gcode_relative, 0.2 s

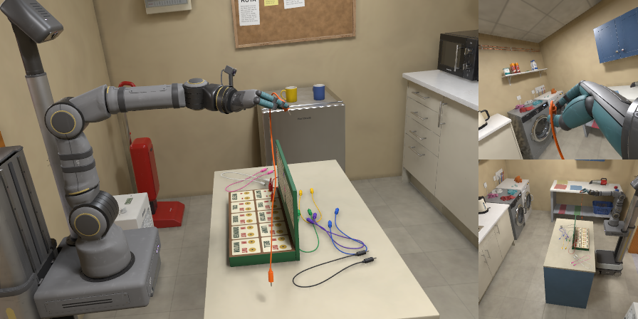R 559 -70 519, 93 2 -37, 14 -94 30, 3, tips 12 28 104, 13 48 106, 6 38 53. Base. Camera 428 -962 756, 2 93 -37, 99 -6 -9

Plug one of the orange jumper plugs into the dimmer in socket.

G91 G1 X0.1 Y0.7 Z0.0 A0.0 B0.0 C0.0 S0.0
M100 (base) 4.9 45.1 0.1
